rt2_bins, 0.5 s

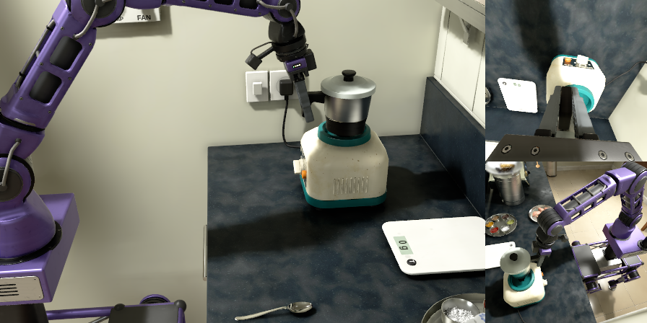R 612 187 222, 24 0 -97, -4 100 -1, 18. Camera 435 -930 727, 3 88 -48, 100 -5 -4

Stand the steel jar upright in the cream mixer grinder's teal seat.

0 129 146 127 128 127 129 255
